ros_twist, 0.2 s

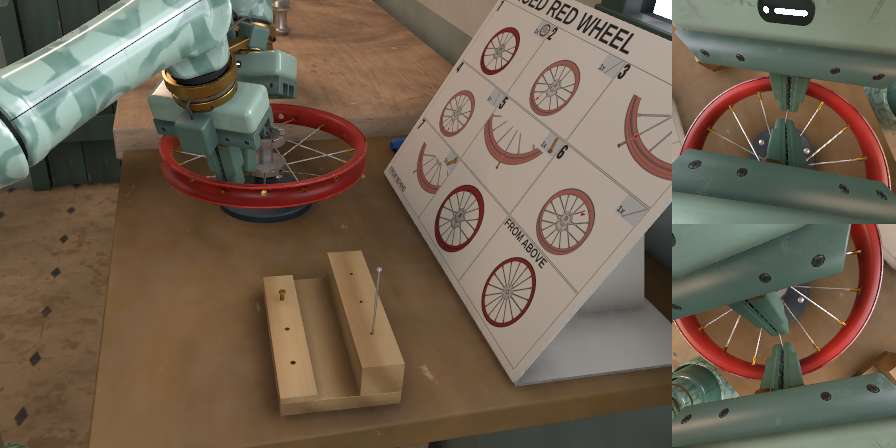R 541 131 76, 3 34 -94, 100 -7 0, 3. L 543 168 79, 12 -42 -90, -98 10 -18, 0. Base. Camera 806 -490 406, -19 84 -50, 97 24 3

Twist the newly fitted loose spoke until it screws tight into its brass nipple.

right_twist: {linear: {x: 0.000, y: 0.000, z: 0.000}, angular: {x: 0.00, y: 0.00, z: 0.00}}
right_gripper: {position: 0.000}
left_twist: {linear: {x: 0.002, y: 0.000, z: 0.003}, angular: {x: -0.08, y: -1.04, z: -0.22}}
left_gripper: {position: 0.000}
cmd_vel: {linear: {x: 0.000, y: 0.000}, angular: {z: 0.00}}
